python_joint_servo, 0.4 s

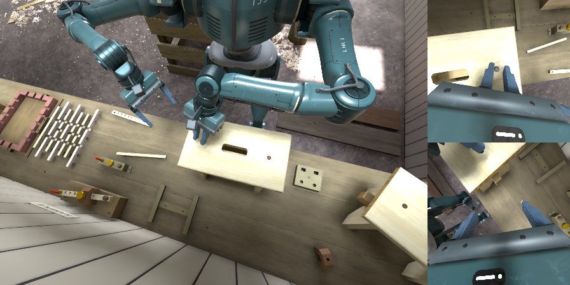R joints 73 73 -65 131 -86 75 -4, 376 -204 271, 21 37 -91, 88 -48 0, 97. L joints 91 13 -88 107 -112 83 71, 439 -56 252, 39 -18 -91, -40 -92 1, 20. Torso joints 433. Base. Camera 637 88 826, -31 -16 -94, -22 97 -9
right.servo_j([1.282, 1.266, -1.131, 2.284, -1.501, 1.312, -0.064])
right.gripper.move(0.097)
left.servo_j([1.584, 0.233, -1.543, 1.863, -1.959, 1.441, 1.239])
left.gripper.move(0.020)
torso.move(0.433)
base.move(0.000, 0.000, 0.000)

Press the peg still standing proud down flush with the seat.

left.servo_j([1.594, 0.229, -1.532, 1.855, -1.944, 1.451, 1.230])
